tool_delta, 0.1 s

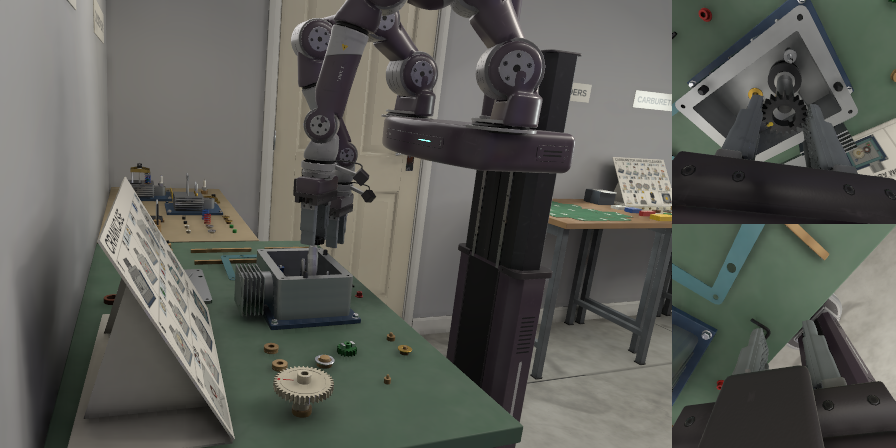R 27 347 1295, 1 100 0, 38 0 92, 38. L -23 268 1022, 0 100 0, -41 0 -91, 42. Base. Camera 426, 2 23 97, 100 -8 0

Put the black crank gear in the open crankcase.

R500500500 L500500503500500500490 B500500500
